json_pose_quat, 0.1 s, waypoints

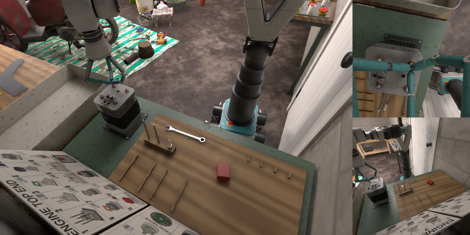R 458 -521 164, 0 -1 -100, -86 51 -1, 7, tips 0 -8 167, 10 5 167, -9 5 167. Base. Camera 905 -74 662, -57 -25 -78, -32 94 -7
{"arm": {"position": [0.458, -0.521, 0.164], "rotation": [0.000, 0.495, -0.869, 0.006], "gripper": 0.007, "thumb": [0.000, -0.008, 0.167], "index": [0.010, 0.005, 0.167], "middle": [-0.009, 0.005, 0.167]}, "base": [0.000, 0.000, 0.000]}

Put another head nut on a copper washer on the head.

{"arm": {"position": [0.458, -0.521, 0.162], "rotation": [0.006, 0.496, -0.869, 0.003], "gripper": 0.000, "thumb": [0.000, -0.006, 0.166], "index": [0.007, 0.003, 0.166], "middle": [-0.006, 0.002, 0.165]}}
